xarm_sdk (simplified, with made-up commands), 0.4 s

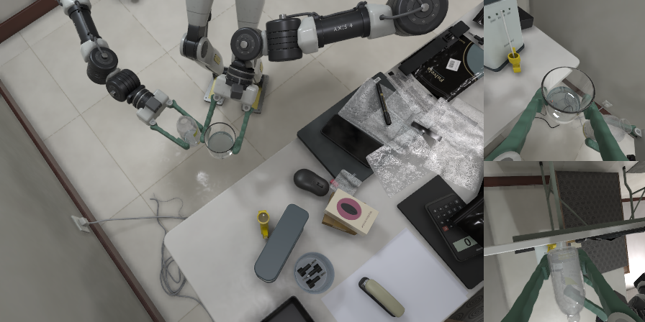R 574 90 24, 34 92 -21, -94 34 0, 49. L 605 201 126, 77 -12 -62, -6 -99 11, 71. Camera 906 405 985, -29 -15 -94, -28 96 -7
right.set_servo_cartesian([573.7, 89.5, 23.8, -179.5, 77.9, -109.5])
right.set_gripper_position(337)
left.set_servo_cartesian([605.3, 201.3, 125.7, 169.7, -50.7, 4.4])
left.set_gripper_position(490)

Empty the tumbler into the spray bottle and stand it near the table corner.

right.set_servo_cartesian([578.2, 91.5, 25.0, -169.6, 79.5, -99.8])
right.set_gripper_position(318)
left.set_servo_cartesian([538.8, 164.2, 132.6, 163.5, -49.2, -7.7])
left.set_gripper_position(479)
